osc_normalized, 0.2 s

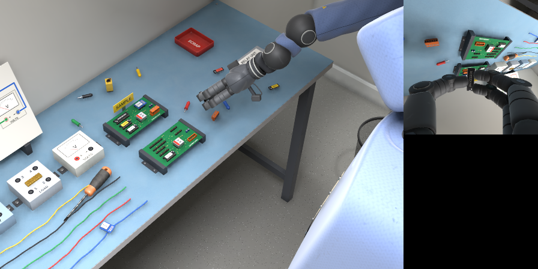R 710 -233 136, 58 46 -67, -28 89 37, 8, tips 0 -16 159, 15 15 160, -15 14 160. Base. Camera -119 744 1373, 44 -51 -74, -75 -66 1

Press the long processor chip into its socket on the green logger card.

[0.039, 0.133, -0.010, -0.158, -0.111, 0.227, 1.00, 0.000, 0.000, 0.000, 0.000, 0.000, 0.000, 0.000, 0.000, 0.000, 0.000, 0.000, 0.000]
